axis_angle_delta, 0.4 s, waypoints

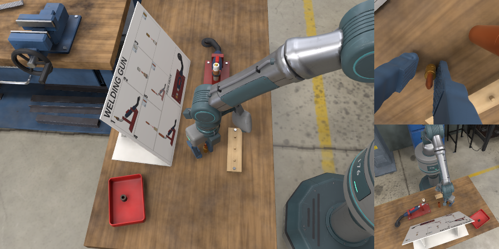R 639 13 14, 0 0 -100, -75 -67 0, 28. Base. Camera 568 440 928, 14 -47 -87, -98 -19 -6

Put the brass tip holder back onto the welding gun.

position: 0.0 0.0 -0.1; rotation: 0.13 0.36 -0.92 0.3; gripper: 1.2
base: 0.0 0.0 0.0
